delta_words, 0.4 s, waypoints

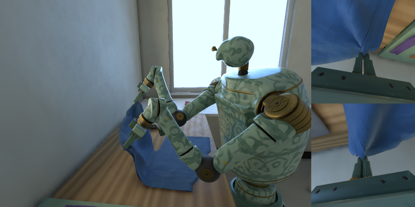R -131 252 1027, -62 78 9, -15 -1 -99, 3. L -136 352 666, -63 77 9, -15 0 -99, 6. Base. Camera 1298, -1 26 97, 100 5 0

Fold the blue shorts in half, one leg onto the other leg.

R up 1 near 1 tipaway 0 close 3 L left 1 up 1 away 1 tipaway 0 close 2 B500500500
